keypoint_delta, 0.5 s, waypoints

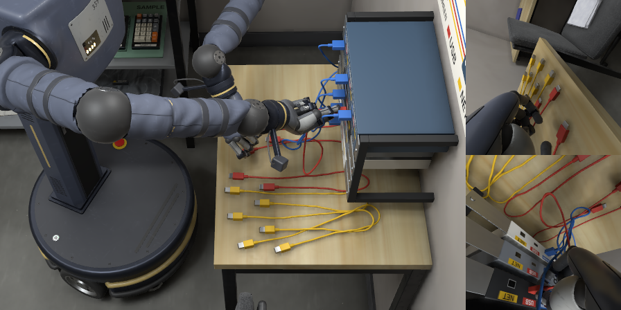R 181 1203 896, 94 -2 34, -9 95 31, 0, tips 12 41 124, 17 57 126, 6 45 63, -10 43 56, -22 42 51. L 2 1357 922, 49 87 2, -3 0 100, 16, tips 17 -25 106, 17 -69 108, 7 -44 74, -10 -40 66, -21 -40 59. Camera 1394, -2 84 55, 100 3 0

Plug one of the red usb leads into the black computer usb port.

R498498501503472489498527507t504477501i499520499m499499514r500497510l501497508 L503526487484500534505500529t500500500i500501500m500500500r500500500l500500500
